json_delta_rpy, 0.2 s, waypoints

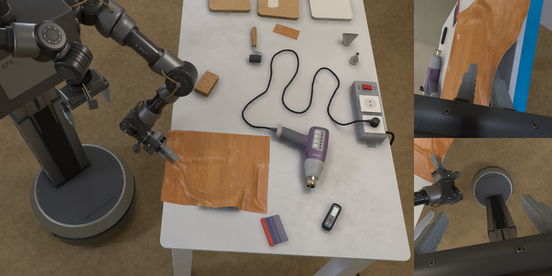R 389 37 481, 0 0 -100, 0 -100 0, 110. L 486 255 28, 90 22 -37, -31 -27 -91, 19. Camera 1094 -223 1543, -34 37 -87, 68 74 5

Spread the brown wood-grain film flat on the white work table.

{"right": {"position": {"x": -3.8, "y": -0.6, "z": 1.2}, "rotation": {"roll": 0.0, "pitch": -0.2, "yaw": 0.0}}, "left": {"position": {"x": -34.1, "y": -9.1, "z": 8.5}, "rotation": {"roll": -1.5, "pitch": 1.4, "yaw": -0.5}, "grip": 0.18}}
